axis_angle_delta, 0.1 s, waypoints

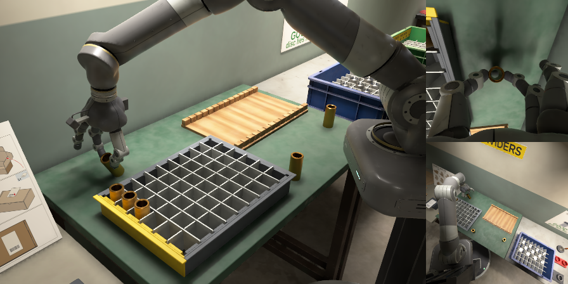R 761 -56 925, 8 -6 -99, 77 -63 10, 29, tips 0 -29 175, 30 95 176, 0 23 178, -30 96 176. Base. Camera 433 822 1501, 5 -86 -51, -100 -7 2

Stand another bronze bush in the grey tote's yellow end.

position: -1.4 -1.7 0.1; rotation: -0.36 0.12 0.93 0.3; gripper: 1.4; thumb: 0.0 0.9 -0.3; index: 0.0 0.0 0.0; middle: 0.0 -1.3 -0.5; ring: 0.0 0.0 0.0
base: 0.1 0.0 0.0
